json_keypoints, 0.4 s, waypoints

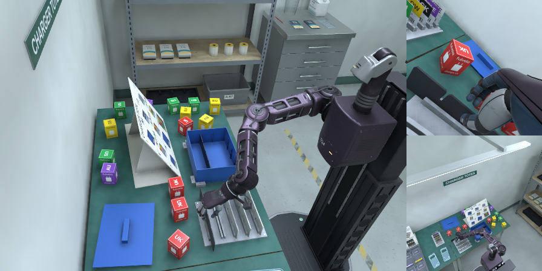R 595 126 69, 12 0 -99, 99 1 12, 19, tips 13 23 104, 20 55 106, 5 55 105, -9 34 56, -18 33 50. Base. Camera 796 756 998, -19 -74 -65, -98 20 6
{"arm": {"points": [580.9, 126.1, 188.1, 575.7, 125.6, 66.6, 614.7, 125.9, 71.3], "thumb": [12.6, 23.4, 104.4], "index": [19.6, 55.1, 105.7], "middle": [5.0, 55.4, 105.4], "ring": [-8.6, 33.6, 55.7], "little": [-18.0, 32.7, 49.9]}, "base": [0.0, 0.0, 0.000]}

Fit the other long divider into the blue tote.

{"arm": {"points": [580.6, 125.7, 171.3, 582.1, 125.3, 50.5, 608.2, 125.5, 53.7], "thumb": [12.6, 29.4, 104.4], "index": [19.6, 45.6, 105.4], "middle": [5.0, 47.7, 105.5], "ring": [-8.7, 33.5, 55.7], "little": [-17.5, 32.8, 49.4]}, "base": [-0.1, 0.1, 0.000]}
